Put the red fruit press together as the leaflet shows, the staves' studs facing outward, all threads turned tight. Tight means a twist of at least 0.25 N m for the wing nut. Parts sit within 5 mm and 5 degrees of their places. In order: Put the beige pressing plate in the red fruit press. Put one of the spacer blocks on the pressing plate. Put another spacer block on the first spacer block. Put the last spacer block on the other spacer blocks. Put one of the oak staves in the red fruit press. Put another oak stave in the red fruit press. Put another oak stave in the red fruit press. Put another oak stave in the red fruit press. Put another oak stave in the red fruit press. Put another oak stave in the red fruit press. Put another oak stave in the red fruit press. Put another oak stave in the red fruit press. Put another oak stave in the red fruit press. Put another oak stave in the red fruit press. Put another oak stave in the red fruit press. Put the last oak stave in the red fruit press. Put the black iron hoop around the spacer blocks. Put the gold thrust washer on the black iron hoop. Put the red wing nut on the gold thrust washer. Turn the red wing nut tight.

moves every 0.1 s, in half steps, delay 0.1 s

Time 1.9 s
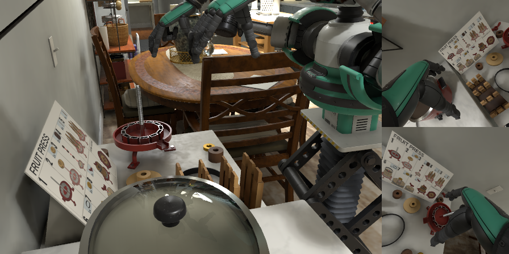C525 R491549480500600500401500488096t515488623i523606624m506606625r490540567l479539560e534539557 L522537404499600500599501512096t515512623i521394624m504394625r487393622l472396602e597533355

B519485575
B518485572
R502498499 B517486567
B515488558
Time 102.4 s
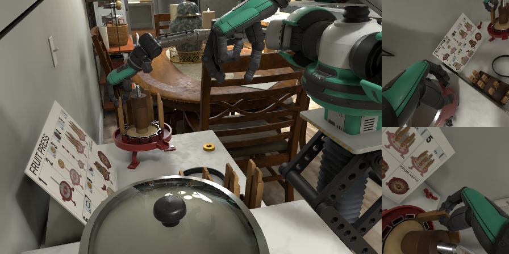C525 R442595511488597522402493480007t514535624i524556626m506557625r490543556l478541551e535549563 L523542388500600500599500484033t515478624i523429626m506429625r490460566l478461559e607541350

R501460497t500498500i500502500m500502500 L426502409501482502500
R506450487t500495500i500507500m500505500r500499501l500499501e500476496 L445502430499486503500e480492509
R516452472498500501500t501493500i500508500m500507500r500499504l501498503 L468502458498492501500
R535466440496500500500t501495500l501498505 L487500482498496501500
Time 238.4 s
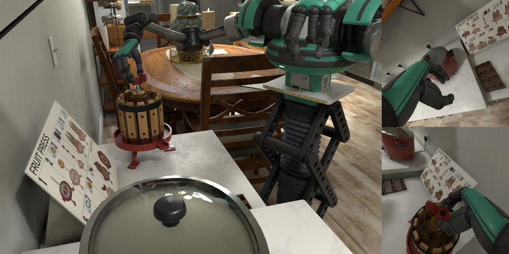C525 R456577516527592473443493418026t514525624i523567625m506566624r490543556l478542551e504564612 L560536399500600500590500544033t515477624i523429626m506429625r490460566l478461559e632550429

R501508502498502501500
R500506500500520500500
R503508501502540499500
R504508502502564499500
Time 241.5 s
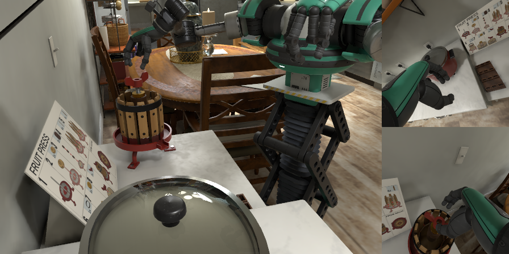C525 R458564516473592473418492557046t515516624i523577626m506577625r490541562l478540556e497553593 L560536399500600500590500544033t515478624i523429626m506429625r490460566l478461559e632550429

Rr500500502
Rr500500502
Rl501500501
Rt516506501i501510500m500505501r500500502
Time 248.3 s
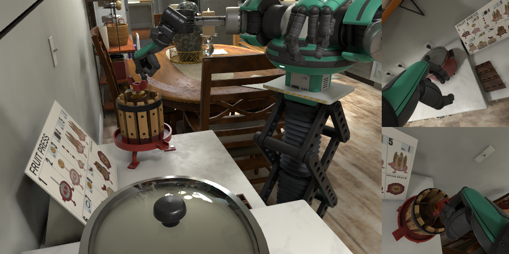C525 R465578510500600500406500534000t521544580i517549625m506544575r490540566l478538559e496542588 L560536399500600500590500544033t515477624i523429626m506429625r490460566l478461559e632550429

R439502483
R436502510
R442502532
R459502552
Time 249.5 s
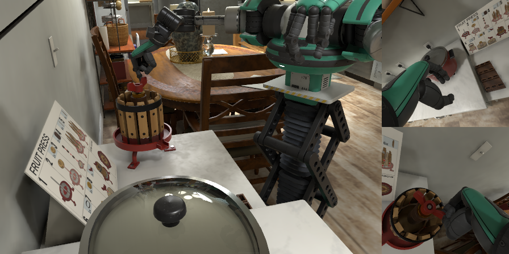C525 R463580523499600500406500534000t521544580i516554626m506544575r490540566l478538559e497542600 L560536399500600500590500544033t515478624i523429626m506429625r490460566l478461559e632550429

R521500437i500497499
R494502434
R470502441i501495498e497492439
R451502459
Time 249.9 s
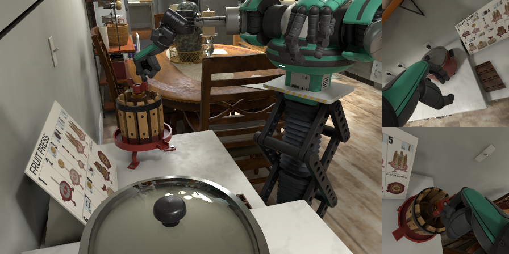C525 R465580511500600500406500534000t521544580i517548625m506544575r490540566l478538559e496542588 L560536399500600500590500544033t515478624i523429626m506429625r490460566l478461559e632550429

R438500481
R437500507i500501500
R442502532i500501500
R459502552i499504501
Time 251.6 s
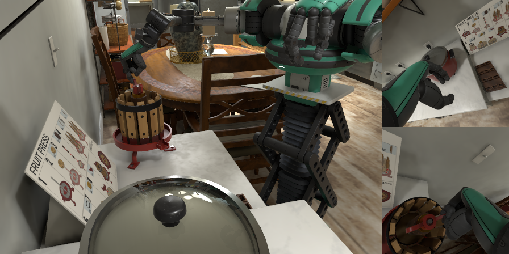C525 R453581523499600499406500534000t521544580i517552626m506544575r490540566l478538559e497542598 L559536398500600500590500544033t515478624i523429626m506429625r490460566l478461559e632550429

R492500498
R481498488i501493498
R483480487i500497499
R492460491
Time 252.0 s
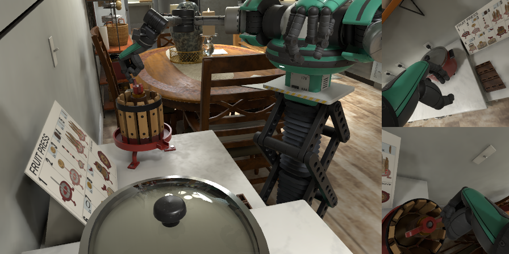C525 R451580523500600500406500534000t521544580i517546624m506544575r490540566l478538559e497542596 L560536399500600500590500544033t515478624i523429626m506429625r490460566l478461559e632550429

R499430494500496500500i500502501
R501406497500490500500
R504410500500474500500e503466510
R507426500500456500500
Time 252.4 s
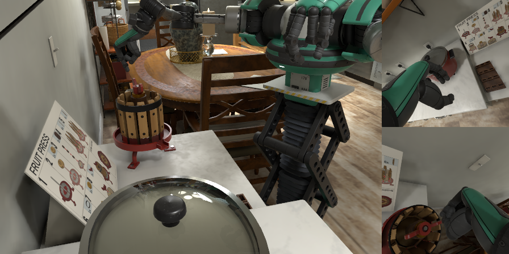C525 R450564521500600500404500529000t521544580i518547624m506544575r490540566l478538559e497536594 L559536398500600500590500544033t515478624i523429626m506429625r490460566l478461559e632550429

R509446499500442500500
R509462499500436500500
R510466497500432500500
R510468497499432498500
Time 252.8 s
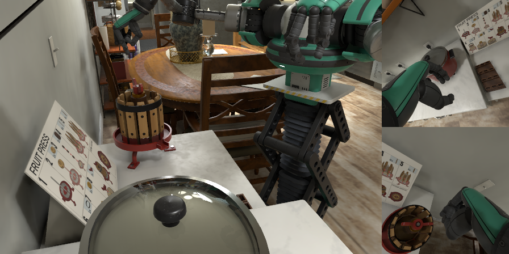C525 R452554521500600501400500492000t521544580i518547624m506544575r490540566l478538559e498534600 L560536399500600500590500544033t515478624i523429626m506429625r490460566l478461559e632550429

R510470497497432499500
R510470497497432499500
R511472498499434498500e507496517
R508474498500436500500
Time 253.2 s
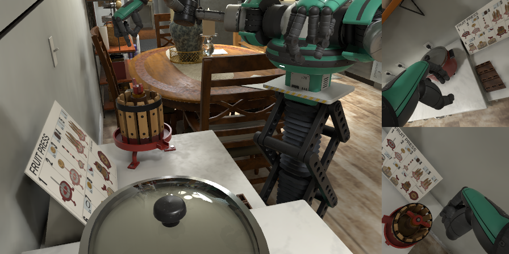C525 R454547520500600500421500439000t521544580i518547624m506544575r490540566l478538559e500534607 L560536399500600500590500544033t515478624i523429626m506429625r490460566l478461559e632550429

R506482499498452501500
R503490498497470499500
R502496499499486498500
hold
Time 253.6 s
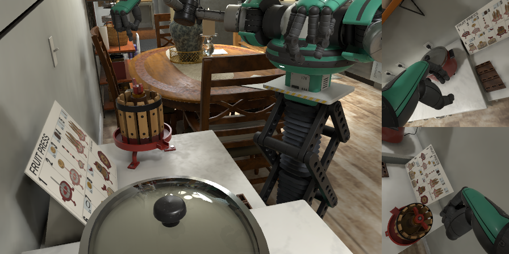C525 R455544519500600500442500418000t521544580i518547624m506544575r490540566l478538559e500534607 L560536399500600500590500544033t515478624i523429626m506429625r490460566l478461559e632550429

R501500502
R501500502500500500500
Ri499501500
Rt500500508i499509503m500500504
Rt498492529i499525505m499504522
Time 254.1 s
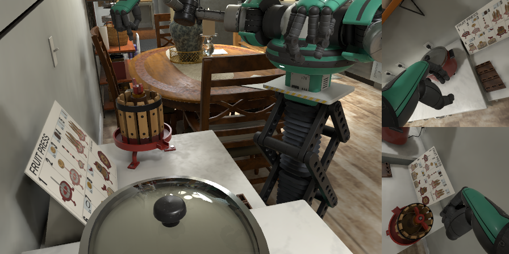C525 R455543519500600500444500417000t521544581i517547624m506544575r490540566l478538559e500534607 L560536399500600500590500544033t515478624i523429626m506429625r490460566l478461559e632550429

Rt495468542i501545503m499526542l500501500
Rt495450532i504544499m501552543l501501500
Rt497456514i506532496m501551526
Rt499473500i505517496m501536507
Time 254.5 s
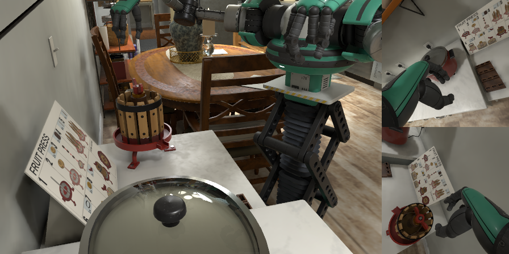C525 R455543519500600500444500417067t516506625i519594628m505581624r490540566l478539559e500534607 L560536399500600500590500544033t515478624i523429626m506429625r490460566l478461559e632550429

Rt499489498m501517500
hold
hold
hold
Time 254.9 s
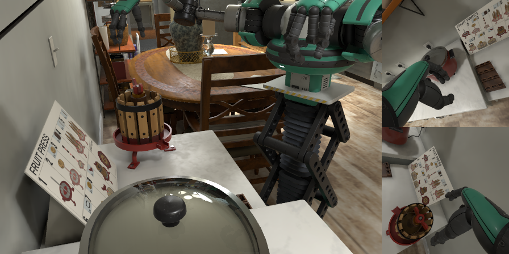C525 R455543519500600500444500417096t515488623i523606624m507606626r490540566l479539559e500534607 L560536399500600500590500544033t515478624i523429626m506429625r490460566l478461559e632550429

hold
hold
hold
hold
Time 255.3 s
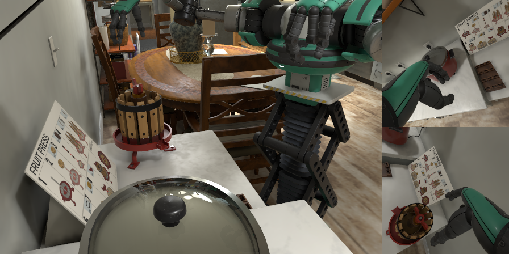C525 R455543519500600500444500417096t515488623i523606624m507607626r490540566l479539559e500534607 L560536399500600500590500544033t515478624i523429626m506429625r490460566l478461559e632550429

hold
hold
hold
hold
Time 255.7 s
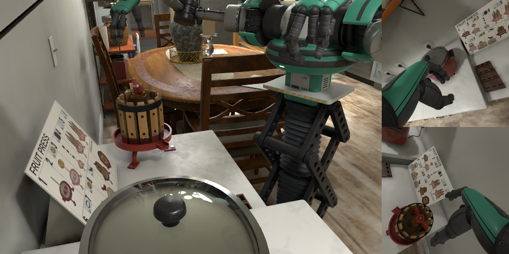C525 R455543519500600500444500417096t515488623i523606624m507607626r490540566l479539559e500534607 L560536399500600500590500544033t515478624i523429626m506429625r490460566l478461559e632550429

done
